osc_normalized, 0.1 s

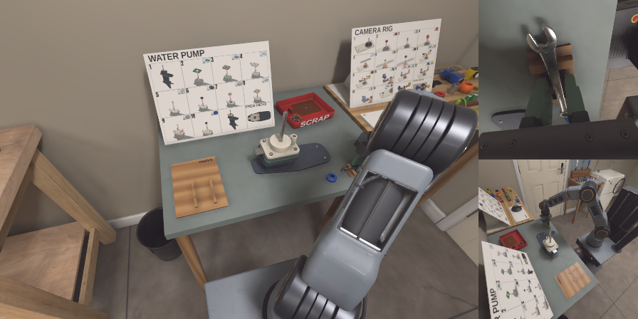R 379 -349 24, 0 14 -99, -100 -1 0, 20. Base. Head -14 49. Camera 16 147 590, 64 -16 -75, -25 -97 0

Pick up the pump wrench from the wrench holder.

[0.000, 0.000, 0.000, 0.000, 0.000, 0.000, 1.00, 0.000, 0.000, 0.000, 0.000, 0.000]
